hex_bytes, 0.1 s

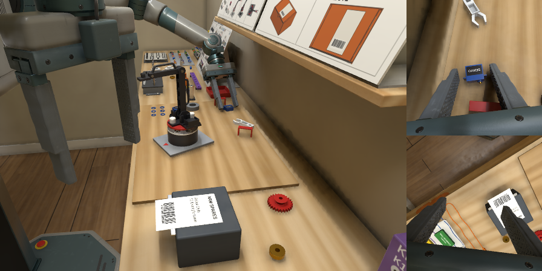R -132 187 307, 0 100 0, 51 0 86, 97. L 96 406 1005, 24 77 -59, -93 0 -38, 54. Camera 433, 0 47 88, 100 0 0

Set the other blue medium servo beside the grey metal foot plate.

8008008008008008003DE800800800800800800C96
